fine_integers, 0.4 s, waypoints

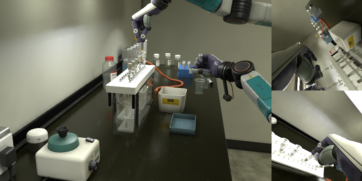R 715 20 310, 0 0 -100, 98 -20 0, 0, tips 16 53 118, 25 53 121, 5 43 119, -8 29 70, -17 31 63. L 538 -10 205, 100 -6 0, 6 100 0, 0, tips 17 -34 104, 19 -62 105, 7 -36 87, -9 -32 78, -18 -32 70. Camera 496 1062 441, 21 -93 -29, -97 -23 1
71509,1990,30991,-24286,-19927,-47,0,1573,5313,11783,2520,5273,12054,500,4342,11883,-804,2938,7049,-1709,3096,6280,53839,-1002,20518,447,15711,-441,36,1735,-3385,10386,1863,-6236,10474,661,-3605,8707,-904,-3199,7846,-1824,-3228,7010

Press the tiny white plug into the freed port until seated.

71471,2196,30591,-24284,-19903,-87,0,2078,7841,10010,1936,3557,11267,401,3333,11211,-800,2916,6586,-1612,3101,6045,53846,-993,20518,458,15720,-452,85,1731,-3362,10380,1832,-6283,10453,659,-3608,8718,-904,-3178,7768,-1747,-3208,7024
